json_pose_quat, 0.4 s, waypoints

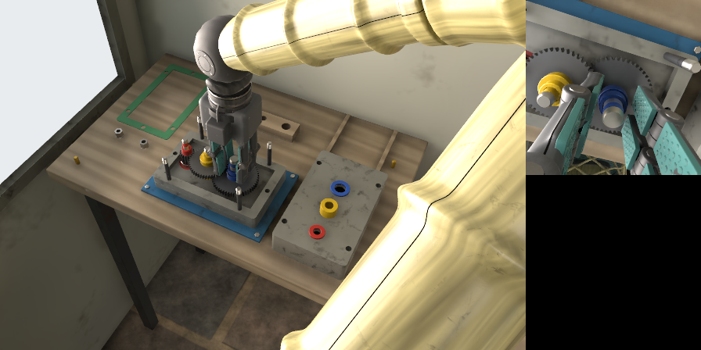R 638 -144 78, 0 0 -100, -26 -97 0, 30. Camera 116 -295 707, 62 12 -77, 20 -98 0
{"arm": {"position": [0.638, -0.144, 0.078], "rotation": [0.001, 0.991, -0.131, 0.003], "gripper": 0.030}}

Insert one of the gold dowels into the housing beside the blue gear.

{"arm": {"position": [0.646, -0.164, 0.132], "rotation": [0.000, 0.999, -0.035, 0.003]}}
